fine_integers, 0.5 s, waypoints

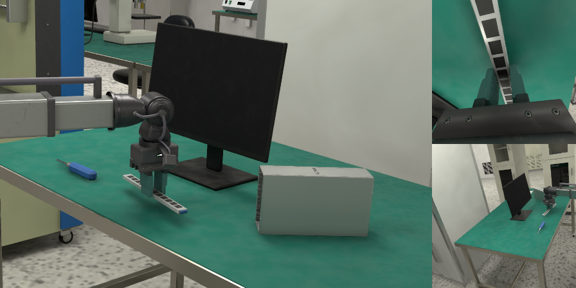R 656 -94 40, 0 1 -100, -100 0 0, 21. Base. Camera -75 -1392 552, 55 80 -26, 83 -55 5
65562,-9421,4015,-22184,22143,3,2138,0,0,0

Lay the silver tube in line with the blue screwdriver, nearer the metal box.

65806,-13966,4010,-24166,20063,54,1753,6,-16,0
